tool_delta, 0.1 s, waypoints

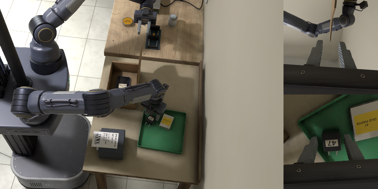R 122 1487 839, 0 100 0, 85 0 -53, 51. L 69 1273 1176, -10 0 -99, 99 0 -10, 30. Base. Camera 1530, 4 84 54, 100 -5 0

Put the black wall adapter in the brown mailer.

R500501517500501499500 L500500500 B500500500
